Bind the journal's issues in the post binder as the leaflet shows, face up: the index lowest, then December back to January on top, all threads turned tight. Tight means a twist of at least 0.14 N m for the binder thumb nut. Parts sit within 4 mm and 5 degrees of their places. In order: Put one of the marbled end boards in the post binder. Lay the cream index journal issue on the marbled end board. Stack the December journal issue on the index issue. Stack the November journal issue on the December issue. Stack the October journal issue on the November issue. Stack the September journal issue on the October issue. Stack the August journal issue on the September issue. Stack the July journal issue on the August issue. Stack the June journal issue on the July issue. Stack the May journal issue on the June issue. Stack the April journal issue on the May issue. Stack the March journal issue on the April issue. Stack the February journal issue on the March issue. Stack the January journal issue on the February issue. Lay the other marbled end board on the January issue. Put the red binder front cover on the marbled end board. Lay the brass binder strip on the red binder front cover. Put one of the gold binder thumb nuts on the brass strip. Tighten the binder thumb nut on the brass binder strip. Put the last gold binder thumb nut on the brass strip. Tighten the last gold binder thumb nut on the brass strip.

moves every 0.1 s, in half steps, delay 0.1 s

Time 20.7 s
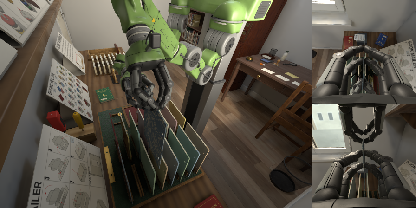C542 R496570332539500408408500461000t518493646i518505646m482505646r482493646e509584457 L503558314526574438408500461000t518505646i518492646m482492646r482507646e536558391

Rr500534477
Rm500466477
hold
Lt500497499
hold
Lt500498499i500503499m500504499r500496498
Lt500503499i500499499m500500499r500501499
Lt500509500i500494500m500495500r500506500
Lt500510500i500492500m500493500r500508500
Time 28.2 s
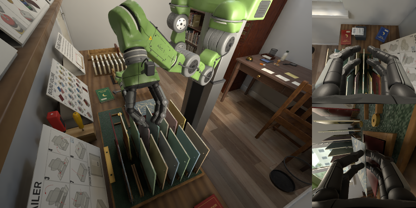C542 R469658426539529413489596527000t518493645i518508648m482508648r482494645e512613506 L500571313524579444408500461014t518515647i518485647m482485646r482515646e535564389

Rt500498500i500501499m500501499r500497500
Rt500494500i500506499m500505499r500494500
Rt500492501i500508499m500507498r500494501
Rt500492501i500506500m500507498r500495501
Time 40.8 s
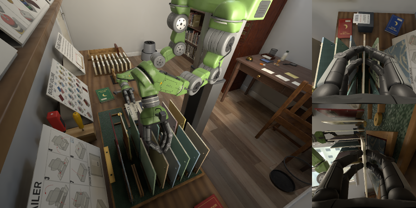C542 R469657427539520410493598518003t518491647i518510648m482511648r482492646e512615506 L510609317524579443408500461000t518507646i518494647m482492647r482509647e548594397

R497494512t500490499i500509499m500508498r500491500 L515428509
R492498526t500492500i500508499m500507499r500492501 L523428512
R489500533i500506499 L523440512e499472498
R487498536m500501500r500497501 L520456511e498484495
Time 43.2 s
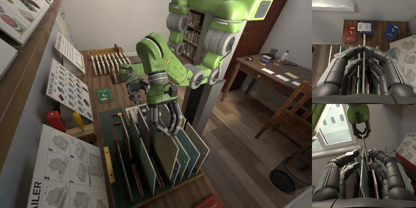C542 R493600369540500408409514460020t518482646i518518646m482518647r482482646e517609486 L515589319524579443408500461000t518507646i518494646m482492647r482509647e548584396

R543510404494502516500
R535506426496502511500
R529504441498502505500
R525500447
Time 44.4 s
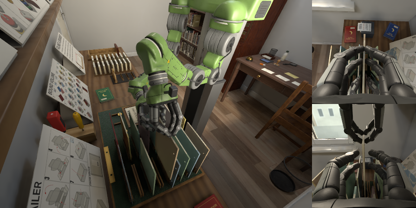C542 R508602337540500408408500460020t518482646i518518646m482518647r482482646e517601464 L515589319524579443408500461000t518507646i518494646m482492647r482509647e548584397

L502496504
R500498504 L501496506
L501496506
hold
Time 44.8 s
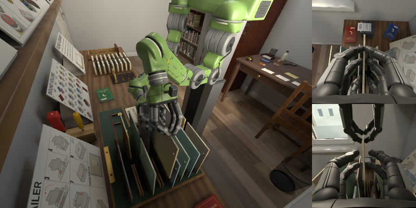C542 R507602337540500408408500460020t518482646i518518646m482518647r482482646e516601464 L515589319524579443408500461000t518507646i518494646m482492647r482509647e548584397

hold
hold
hold
hold
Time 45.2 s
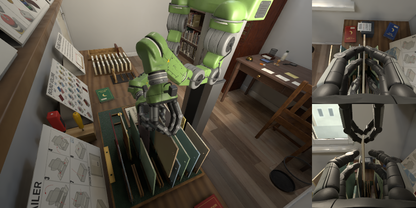C542 R507602337540500408408500460020t518482646i518518646m482518647r482482646e516602464 L515589319524579443408500461000t518507646i518494646m482492647r482509647e548584397

hold
hold
hold
hold
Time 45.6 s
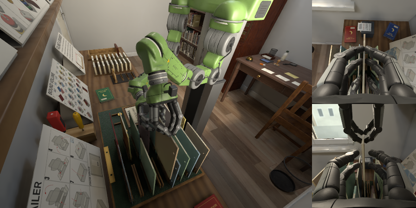C542 R507602337540500408408500460020t518482646i518518646m482518647r482482646e516602464 L515589319524579443408500461000t518507646i518494646m482492647r482509647e548584397

hold
hold
hold
hold
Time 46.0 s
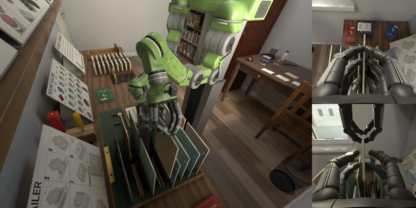C542 R507602337540500408408500460020t518482646i518518646m482518647r482482646e516602464 L515589319524579443408500461000t518507646i518494646m482492647r482509647e548584397

hold
hold
hold
hold
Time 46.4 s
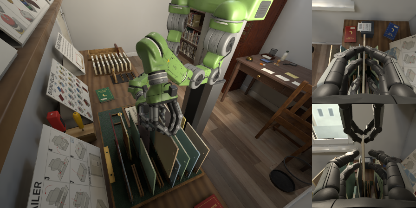C542 R507602337540500408408500460020t518482646i518518646m482518647r482482646e516602464 L515589319524579443408500461000t518507646i518494646m482492647r482509647e548584397

hold
hold
hold
hold
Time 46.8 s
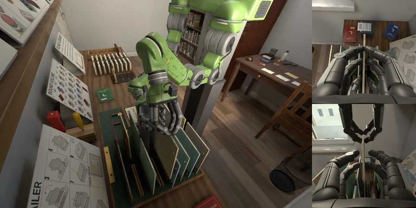C542 R507602337540500408408500460020t518482646i518518646m482518647r482482646e516602464 L515589319524579443408500461000t518507646i518494646m482492647r482509647e548584397

hold
hold
hold
hold
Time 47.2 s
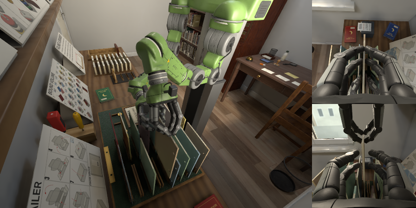C542 R507602337540500408408500460020t518482646i518518646m482518647r482482646e516602464 L515589319524579443408500461000t518507646i518494646m482492647r482509647e548584397

hold
hold
hold
hold
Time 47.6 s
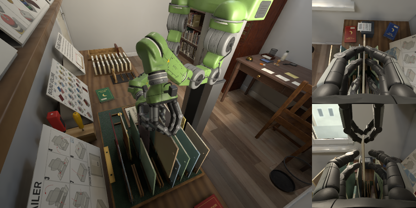C542 R507602337540500408408500460020t518482646i518518646m482518647r482482646e516602464 L515589319524579443408500461000t518507646i518494646m482492647r482509647e548584397

hold
hold
hold
hold
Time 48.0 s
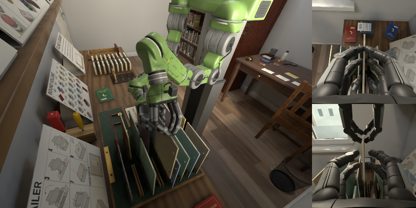C542 R507602337540500408408500460020t518482646i518518646m482518647r482482646e516602464 L515589319524579443408500461000t518507646i518494646m482492647r482509647e548584397

hold
hold
hold
hold
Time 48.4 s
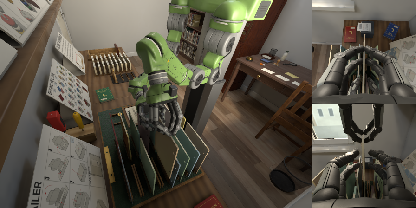C542 R507602337540500408408500460020t518482646i518518646m482518647r482482646e516602464 L515589319524579443408500461000t518507646i518494646m482492647r482509647e548584397

hold
Rt500503500i500496500m500496500r500504500
Rt500504500m500495500r500505500
Ri500495500m500495500
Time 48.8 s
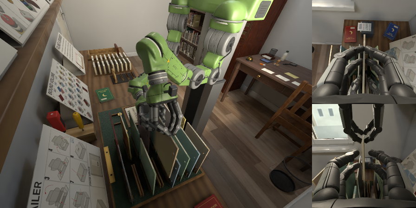C542 R507602337540500408408500460019t518483646i518518646m482518647r482482646e516602464 L515589319524579443408500461000t518507646i518494646m482492647r482509647e548584397

Rt500504500i500495500m500495500r500505500
Rt500504500i500495500m500495500r500505500
Rt500504500i500495500m500495500r500505500
Rt500504500i500495500m500495500r500505500
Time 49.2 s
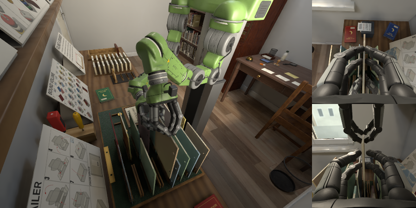C542 R507602337540500408408500460008t518488646i518512647m482512647r482488647e516602464 L515589319524579443408500461000t518507646i518494646m482492647r482509647e548584397

Rt500504500i500495500m500495500r500505500
Rt500500501i500499500m500499500r500501500
Rt500507497i500488494m500487494r500513494
Rt500516491i500475486m500474485r500526485
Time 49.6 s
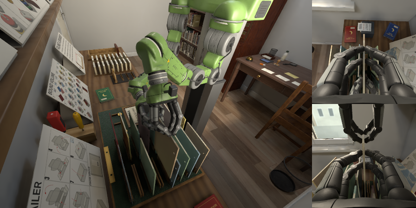C542 R507602337540500408408500460003t518490647i518509647m482509648r482491648e516602464 L515589319524579443408500461000t518507646i518494646m482492647r482509647e548584397

Rt500524485i500466477m500464476r500535476
Rm500466477
hold
Rt500522487
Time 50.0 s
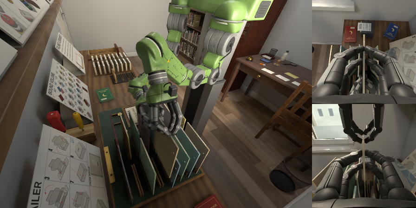C542 R507602337540500408408500460000t518492645i518507646m482507646r482493646e516601464 L515589319524579443408500461000t518507646i518494646m482492647r482509647e548584397

R502498504
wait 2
Lt500499499i500503499
Lt500503500i500498500m500501499r500498499
Lt500508501i500491501m500496500r500504500
Lt500510501i500488501m500494500r500506500
Li500490501m500494500r500506500
Lt500503500i500495500r500504500
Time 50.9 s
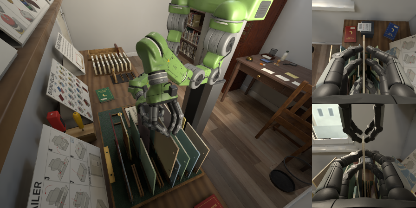C542 R507602337540500408408500460000t518492645i518507646m482507646r482493646e516602464 L515589319524579443408500461010t518514646i518488646m482489647r482511647e548584397

Li500499500m500498500
Lt500499500
Lt500499500i500501500
Lt500499500
R499496512 L502492504t500499500
R490496531 L502480504i500501500
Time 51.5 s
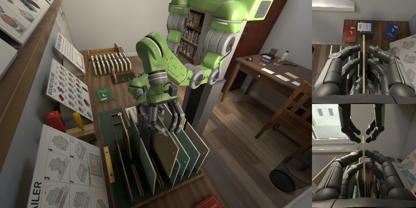C542 R507602337540500408408500460000t518492645i518507646m482507646r482493646e516601464 L515589319524579443408500461017t518516646i518484647m482485647r482515647e548584397

R476498559 L502474504t500499500i500501500
R463498590 L502482505
R455498612
R451496622
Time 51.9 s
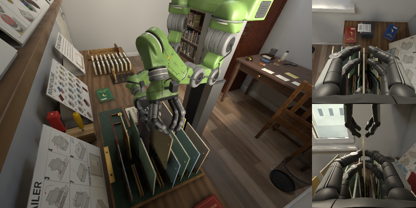C542 R503602348539500408408500461000t518493645i518507646m482507646r482493646e517606473 L515586319524579443408500461015t518515646i518485647m482485647r482515647e547581396

R449496623e502518574 Le497502499
R449498623
R450498625 L496492500
R448500626 L480480494497500499500
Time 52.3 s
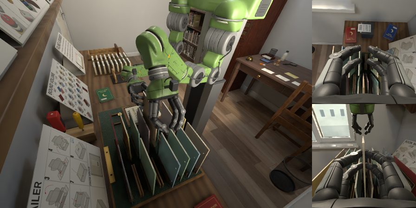C542 R492602373539500408408500461000t518493645i518507646m482507646r482493646e518611489 L515585319524579443408500461014t518515646i518485647m482485647r482515647e547581396

R448498626 L461458486495500498500
R448500626 L443442479492500497500
R447500624500498496500 L438438477492500497500
R447504624503498488500 L449450483492500497500
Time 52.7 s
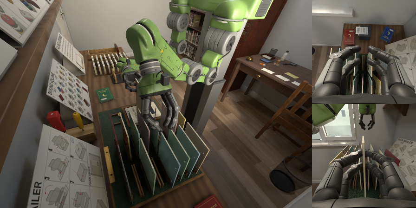C542 R481602399539500408408500461000t518493645i518507646m482507646r482493646e519613501 L508578316525577441408500460014t518515646i518485647m482485647r482515647e541575393

R454508614509498476500 L469466490
R466518591517498460500 L488482499
R474526570522498446500 L501492502498502501500
R476530561525498439500
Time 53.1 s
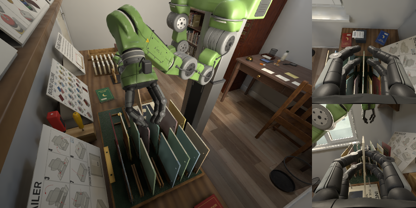C542 R471604421539500408409518462000t518493645i518507646m482507646r482493646e518613507 L500571313527575439408500460014t518515646i518485647m482485647r482515647e534568390

R478534554525500439500
R481542546525500439500
R486552537525500439500
R491562528525500439500
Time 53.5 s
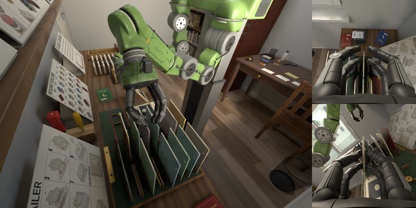C542 R466612432539500408427562469000t518492645i518507646m482507646r482493646e517612510 L500571313526574438408500461014t518515646i518485647m482485647r482515647e534568390

R495570518526500440500
R500580509526500440500
R502584504526498440500
R503582501525500443500
